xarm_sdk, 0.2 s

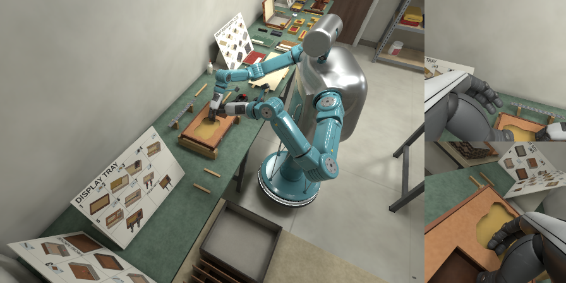R 585 64 84, 1 4 -100, 44 90 4, 39, tips 15 19 125, 24 73 125, 6 74 125. L 519 272 332, 19 -69 -70, -98 -22 -5, 37, tips 15 -21 125, 24 -72 125, 6 -72 125. Base. Camera 548 1029 1011, 4 -64 -76, -100 -6 1
right.set_servo_cartesian([584.7, 64.2, 84.0, 177.6, -0.5, 154.1])
right.set_gripper_position(348)
right.move_thumb(14.5, 19.5, 124.6)
right.move_index(23.8, 73.5, 125.5)
right.move_middle(6.1, 74.0, 125.3)
left.set_servo_cartesian([518.5, 272.0, 332.4, -175.6, -45.6, -80.7])
left.set_gripper_position(326)
left.move_thumb(14.9, -20.7, 124.5)
left.move_index(24.0, -72.4, 125.1)
left.move_middle(6.1, -72.4, 125.3)
base.move(0.0, 0.0, 0.0)

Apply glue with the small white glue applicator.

right.set_servo_cartesian([584.7, 64.2, 102.0, 177.6, -0.5, 154.1])
right.set_gripper_position(354)
right.move_thumb(14.7, 18.9, 124.6)
right.move_index(23.8, 73.4, 125.5)
right.move_middle(6.0, 73.7, 125.3)
left.set_servo_cartesian([518.5, 272.0, 332.4, -175.7, -45.5, -80.6])
left.set_gripper_position(325)
left.move_thumb(15.0, -20.7, 124.5)
left.move_middle(6.1, -72.3, 125.3)
base.move(0.0, 0.3, 0.0)
